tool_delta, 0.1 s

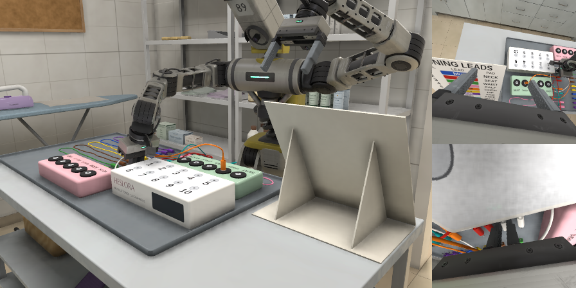R -255 368 1071, -27 92 28, -73 0 -69, 11. L 157 49 862, -48 79 -39, -64 0 77, 110. Base. Camera 388, 0 26 97, 100 2 0

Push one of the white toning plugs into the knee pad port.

R500500500500500500489 L500500500 B500500500
